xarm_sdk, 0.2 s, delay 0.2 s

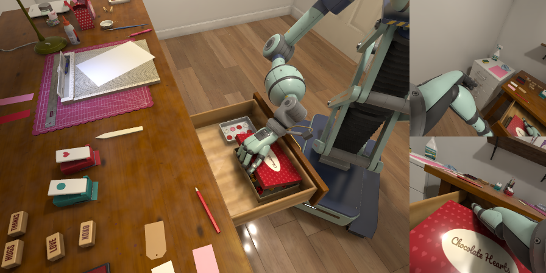R 556 -351 33, 32 -1 -95, 69 -68 24, 0, tips 66 95 79, 23 57 83, 5 50 72, -12 50 72. L 473 90 389, 16 -74 -65, -95 -29 10, 96, tips 15 12 123, 21 -106 124, 4 -106 125, -13 -107 122. Camera 962 -291 687, -55 -30 -78, -45 89 -3
right.set_servo_cartesian([555.9, -351.2, 33.3, 165.8, -12.0, 48.7])
right.set_gripper_position(0)
right.move_thumb(66.4, 95.1, 78.8)
right.move_index(23.2, 56.9, 83.0)
right.move_middle(5.2, 50.0, 71.9)
right.move_ring(-12.0, 50.1, 72.1)
left.set_servo_cartesian([473.4, 89.6, 388.6, 171.4, -49.0, -66.5])
left.set_gripper_position(850)
left.move_thumb(15.0, 12.0, 123.1)
left.move_index(21.1, -105.6, 124.2)
left.move_middle(4.0, -106.2, 125.3)
left.move_ring(-12.6, -106.9, 121.5)

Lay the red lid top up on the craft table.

right.set_servo_cartesian([558.2, -353.8, 34.7, 165.9, -12.0, 48.6])
right.move_thumb(64.9, 95.8, 80.3)
right.move_index(22.1, 54.4, 79.3)
right.move_middle(5.2, 50.0, 68.0)
right.move_ring(-12.0, 49.7, 68.1)
left.set_servo_cartesian([473.3, 89.8, 388.6, 171.5, -49.0, -66.5])
